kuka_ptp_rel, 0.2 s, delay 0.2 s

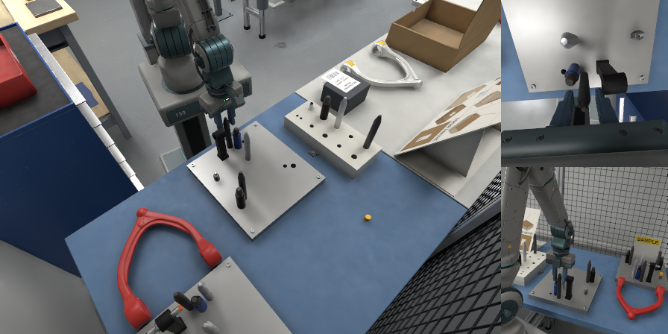R joints 11 8 16 136 -3 37 -6, 385 20 127, 0 0 -100, 21 -98 0, 31. Torso joints 507. Camera 934 -162 711, -53 24 -81, 47 88 -4

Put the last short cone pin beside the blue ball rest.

PTP_REL {A1 0.28, A2 -3.93, A3 0.14, A4 -2.44, A5 1.81, A6 6.23, A7 -1.52}
